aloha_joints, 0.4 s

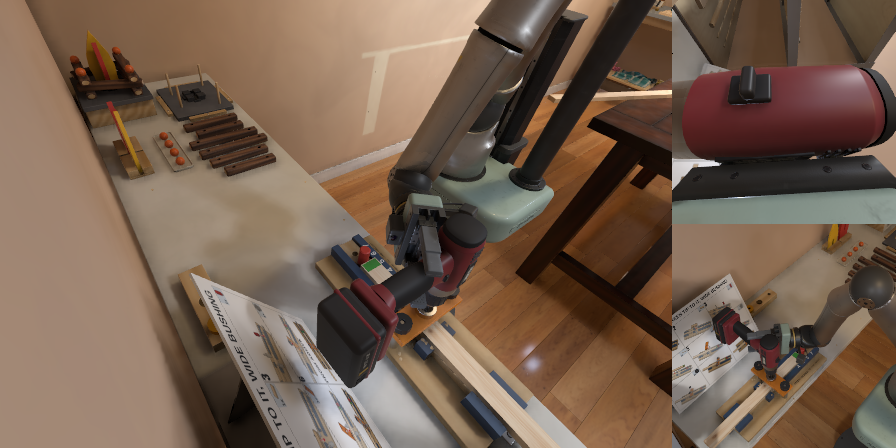R joints -38 31 -23 139 -30 -86 106, 500 267 230, 65 76 3, -3 -1 100, 61. Torso joints 540. Base. Camera 767 380 588, -46 -52 -71, -80 60 8
[-0.669, 0.533, -0.403, 2.423, -0.528, -1.509, 1.843, 0.55, 0.540, 0.000, 0.000, 0.000]

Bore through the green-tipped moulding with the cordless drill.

[-0.668, 0.555, -0.397, 2.435, -0.515, -1.533, 1.824, 0.45, 0.539, 0.000, 0.000, 0.000]
